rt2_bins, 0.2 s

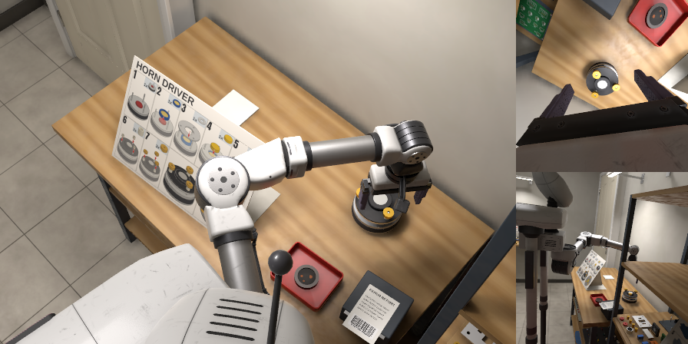R 708 192 1010, 0 1 -100, -85 53 1, 110. Base. Camera 97 -155 2195, 31 42 -85, 79 -62 -1

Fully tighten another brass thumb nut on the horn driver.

1 128 128 128 128 128 128 0 128 128 128
